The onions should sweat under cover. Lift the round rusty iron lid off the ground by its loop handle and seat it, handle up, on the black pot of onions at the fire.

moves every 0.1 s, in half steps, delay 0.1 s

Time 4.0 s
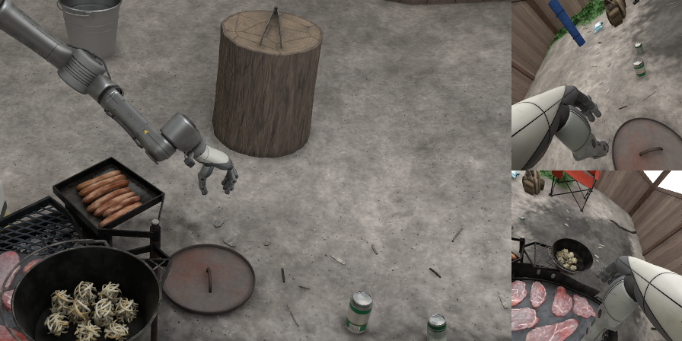C536 R352694513500600500577500436104t509490633i525612635m507613635r489613631e259647481 L493806643500600500406500466047t513481634i525418635m506417635r489417631e395740681

R498524501e502528499 L498524501e502526499
R498532501e502538499 L500532500e502536499
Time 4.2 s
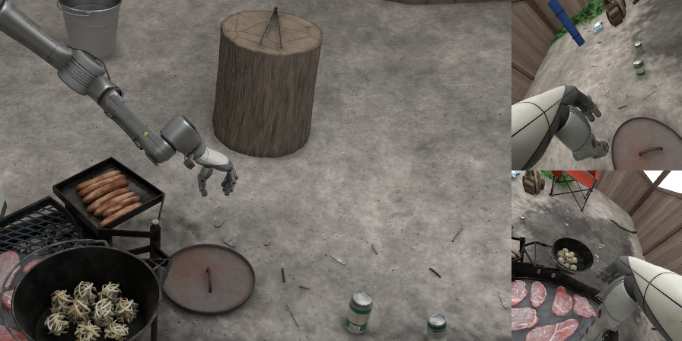C536 R352696513500600500577500436104t509490633i525612635m507613635r489613631e259648481 L493808643500600500406500466047t513481634i525418635m506417635r489417631e395741681

R498538501e502542499 L500538500e501542497
R498548501e502548499 L497546499e499546494
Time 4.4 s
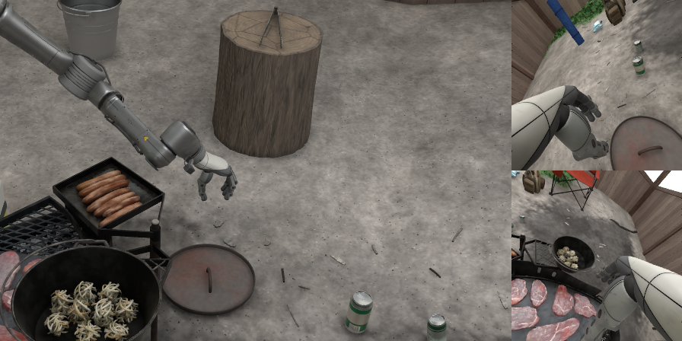C536 R352701513500600500577500436104t509490633i525612635m507613635r489613631e259654481 L493814643500600500406500466047t513481634i525418635m506417635r489417631e395748682

R497552499e501550497 L497550499e498546492
R497550499e502548499 L500548500e498544492
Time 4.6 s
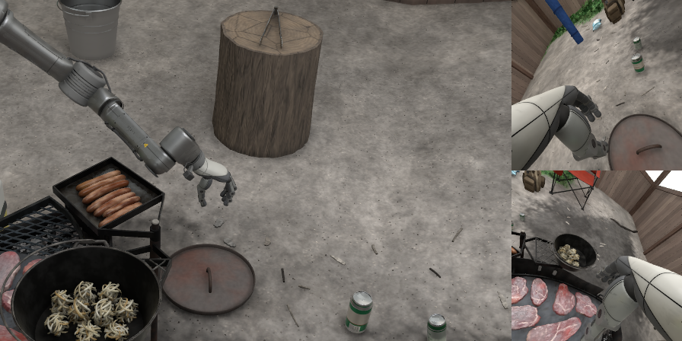C536 R352706513500600500577500436104t509490633i525612635m507613635r489613631e259657481 L493818643500600500406500466047t513481634i525418635m506417635r489417631e395750681

R498544501e502546499 L500542500e500542496
R498540501e502544499 L500538500e501542497
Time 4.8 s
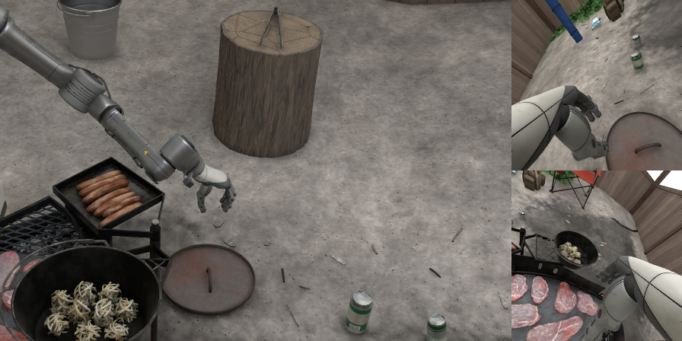C536 R352711513500600500577500436104t509490633i525612635m507613635r489613631e259662481 L493824643500600500406500466047t513481634i525418635m506417635r489417631e395755681

R498540501e502546499 L498538501e499544498
R498540501e502546499 L498540501e499544498
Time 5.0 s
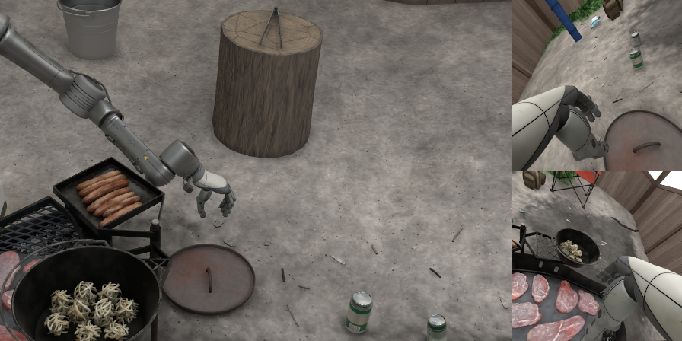C536 R352716513500600500577500436104t509490633i525612635m507613635r489613631e259667481 L493828643500600500406500466047t513481634i525418635m506417635r489417631e395760681

R498542501e502546499 L500542500e500544496
R498542501e502546499 L500542500e500544496
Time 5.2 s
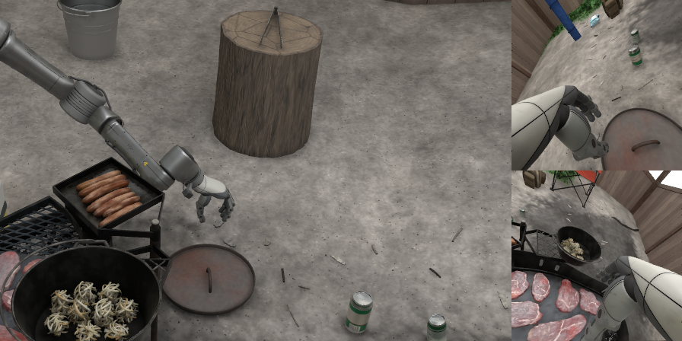C536 R352720513500600500577500436104t509490633i525612635m507613635r489613631e259672481 L493833644500600500406500466047t513481634i525418635m506417635r489417631e395765681

R500542500e502546499 L499540498e500544496
R500544500e502546499 L498540501e499544498
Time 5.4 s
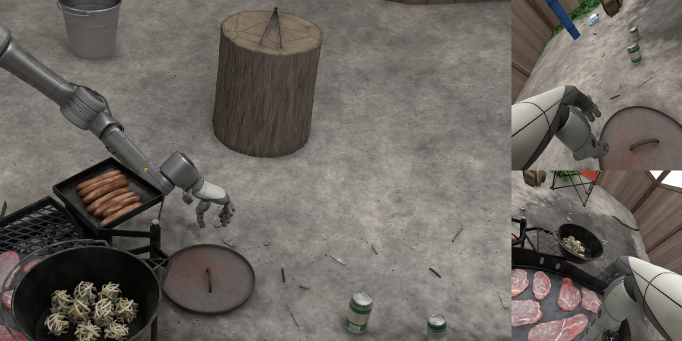C536 R352725513500600500577500436104t509490633i525612635m507613635r489613631e259677481 L493838643500600500406500466047t513481634i525418635m506417635r489417631e395769681

R497544499e500546500 L498540501e499544498
R497540499e500546500 L500540500e501542497
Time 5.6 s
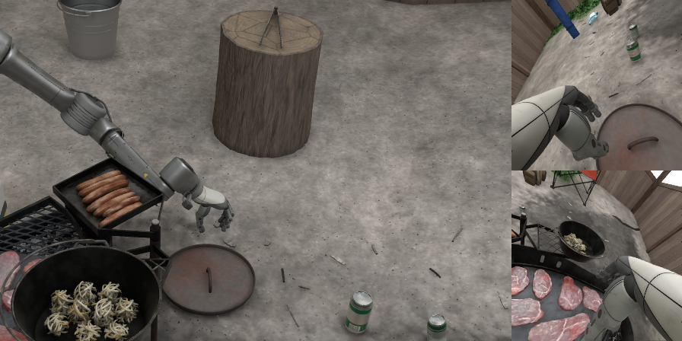C536 R352730513500600500577500436104t509490633i525612635m507613635r489613631e260681481 L493843644500600500406500466047t513481634i525418635m506417635r489417631e395774681

R498538501e502544499 L500538500e501542497
R498542501e502544499 L500540500e499542498
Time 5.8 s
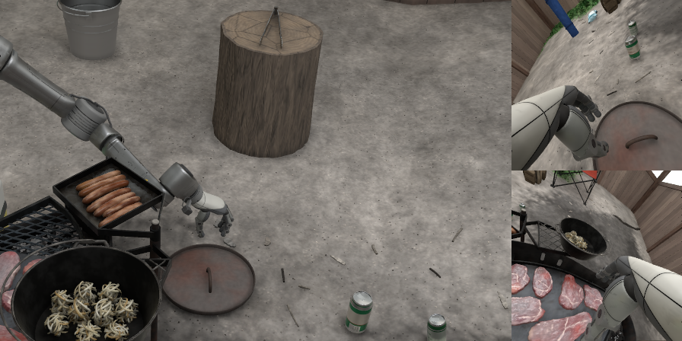C536 R352735513500600500577500436104t509490633i525612635m507613635r489613631e259686481 L493847643500600500406500466047t513481634i525418635m506417635r489417631e395779681

R498542501e502546499 L498542501e499544498
R498542501e502546499 L500542500e498544496
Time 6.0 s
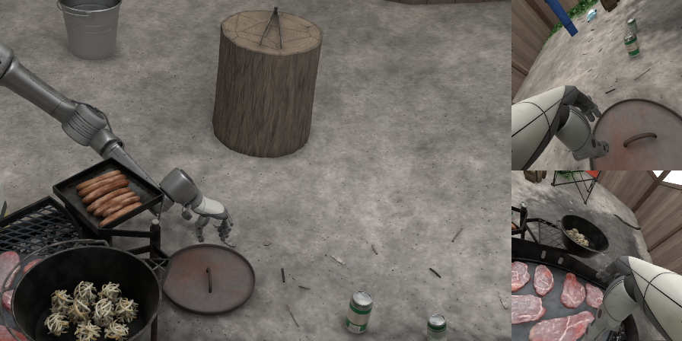C536 R352740513500600500577500436104t509490633i525612635m507613635r489613631e259691481 L493852643500600500406500466047t513481634i525418635m506417635r489417631e395784681

R498540501e502544499 L500538500e499544498
R498542501e502546499 L500538500e499544498
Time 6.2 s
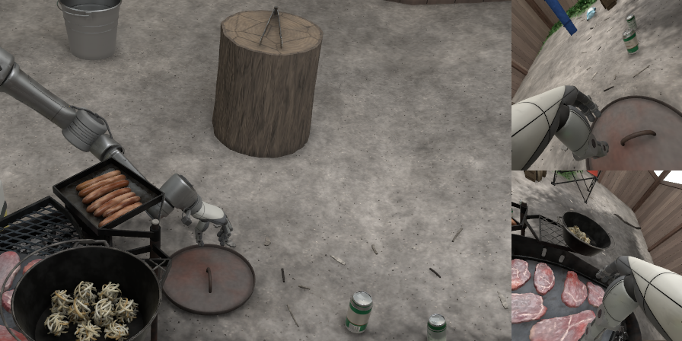C536 R352745513500600500577500436104t509490633i525612635m507613635r489613631e259698481 L493858643500600500406500466047t513481634i525418635m506417635r489417631e395791681

R499538498e500544500 L498536501e500542500
R500530500e500538500 L500528500e501540502
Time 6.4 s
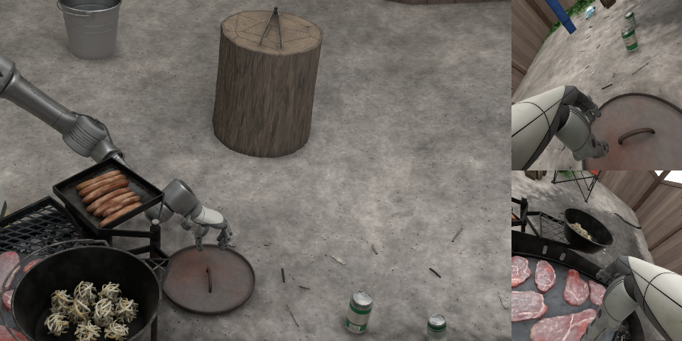C536 R352749513500600500577500436104t509490633i525612635m507613635r489613631e259700481 L493862644500600500406500466047t513481634i525418635m506417635r489417631e395793681

R498520501e500528500 L500518500e501530502
R498510501e502516499 L500510500
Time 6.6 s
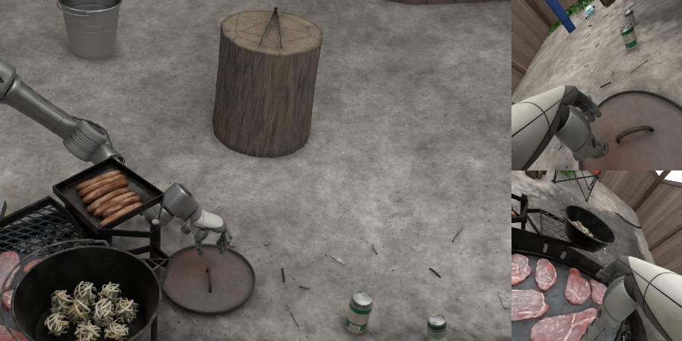C536 R352752513500600500577500436104t509490633i525612635m507613635r489613631e259704481 L493865643500600500406500466047t513481634i525418635m506417635r489417631e395798681

hold
hold
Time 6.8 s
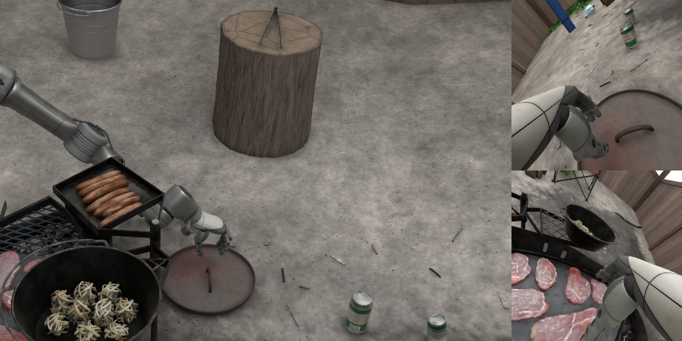C536 R352753513500600500577500436104t509490633i525612635m507613635r489613631e259706481 L493865643500600500406500466047t513481634i525418635m506417635r489417631e395799681

hold
L498498501
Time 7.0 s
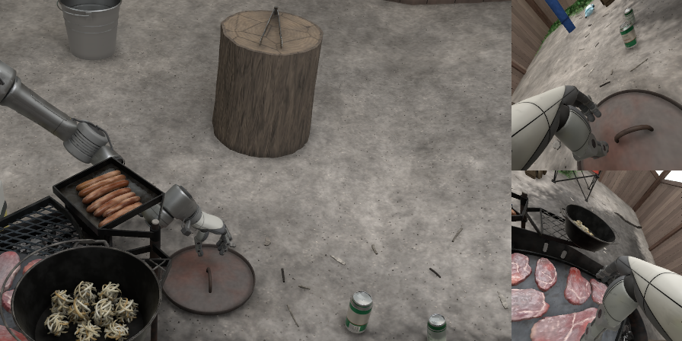C536 R352753513500600500577500436104t509490633i525612635m507613635r489613631e259706481 L493865643500600500406500466047t513481634i525418635m506417635r489417631e395799681

hold
L499504494t501496500i500503500m500503500r500504500
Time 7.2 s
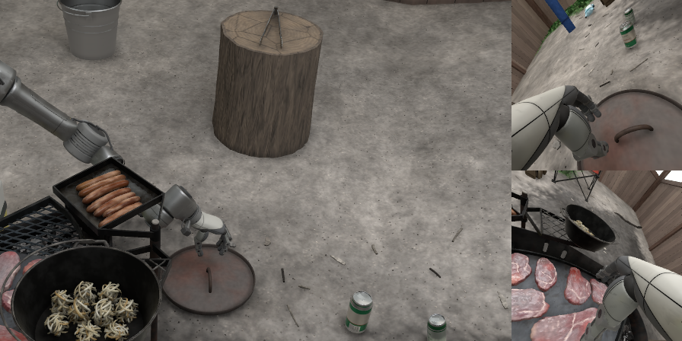C536 R352753513500600500577500436104t509490633i525612635m507613635r489613631e260706481 L493865643500600500406500466047t513481634i525418635m506417635r489417631e395799681

L497514479t501495500i500504500m500504500r500505500
L495528471t501495500i500504500m500504500r500505500
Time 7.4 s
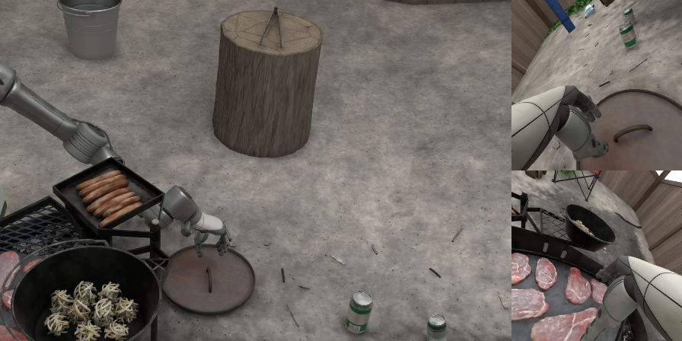C536 R352753513500600500577500436104t509490633i525612635m507613635r489613631e260706481 L493866642500600500406500466043t514479634i525419635m506419635r489419631e395799681

L496544473t500500499i500501500m500501500r500503500
L499552483t501490498i500505499m500502499
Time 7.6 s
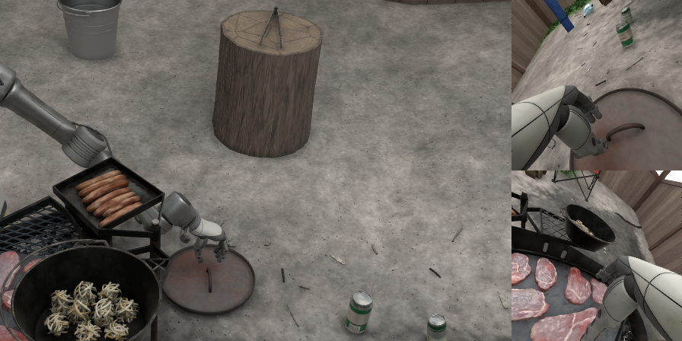C536 R352753513500600500577500436104t509490633i525612635m507613635r489613631e260706481 L493870639499600500406500466038t514476634i525422635m506421635r489422631e395800677

L498548492t500499500i500501500m500501500
L499538498499500498500t500498501i500503501m500504501r500504500
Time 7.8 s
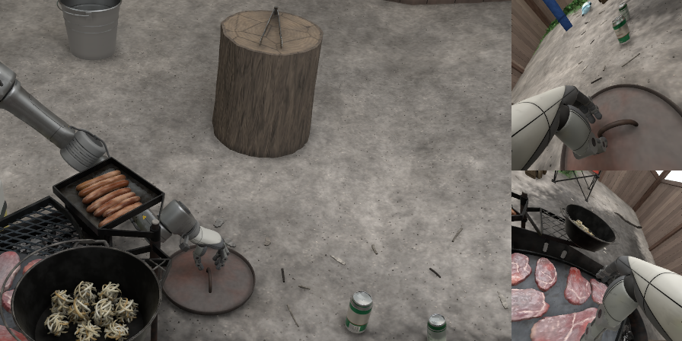C536 R352753513500600500577500436104t509490633i525612635m507613635r489613631e260706481 L493876638499600501406499466032t515472633i525424635m506422634r489423631e394801672

L500526500t500499501i500502501r500505500
L498514501i500505500m500505500r500505500
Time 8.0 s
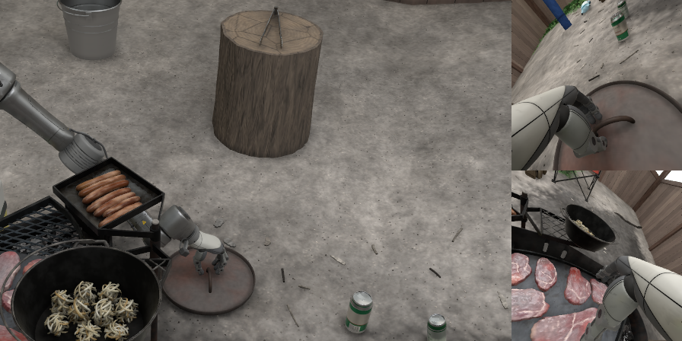C536 R352753513500600500577500436104t509490633i525612635m507613635r489613631e260706481 L493880638500600500406500466032t515473634i525425636m506424635r489426631e394802669

L497504499t501496500i500505500m500506500r500503500
Lt501490498i500506499m500503499r500502500
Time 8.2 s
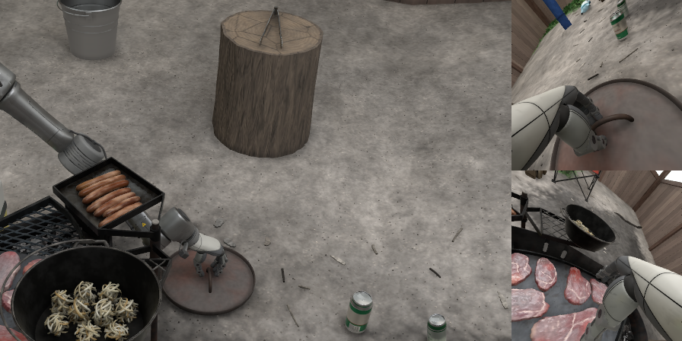C536 R352753513500600500577500436104t509490633i525612635m507613635r489613631e260706481 L493882637500600500406500466027t515471634i525428636m506427635r489429631e394802667

Lt500500501i500501500m500501500
Lt500500501i500503500m500503500r500504500
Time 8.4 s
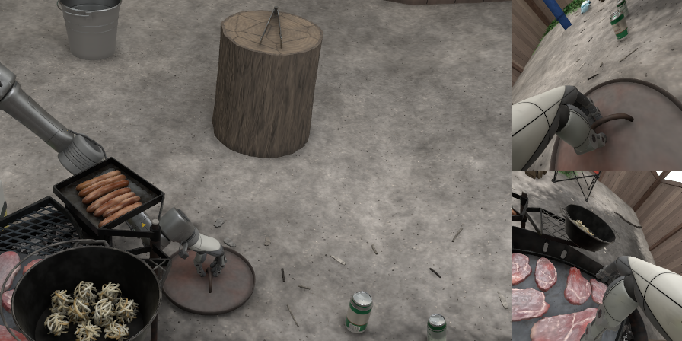C536 R352753513500600500577500436104t509490633i525612635m507613635r489613631e260706481 L493882637500600500406500466018t516465633i525431635m506430635r489430631e394802667

Lt500498500i500504500m500504500r500505500
Lt501494500i500505500m500505500r500505500
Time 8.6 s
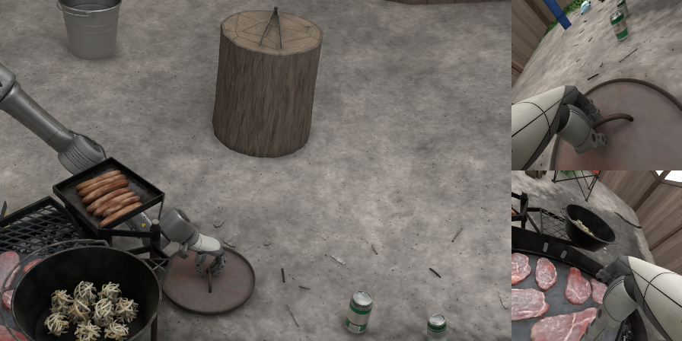C536 R352753513500600500577500436104t509490633i525612635m507613635r489613631e259706481 L493882637500600500406500466020t516468635i525432635m506431635r489432631e394802667

Lt501495500i500505500m500505500r500505500
Lt501496500i500505500m500505500r500505500
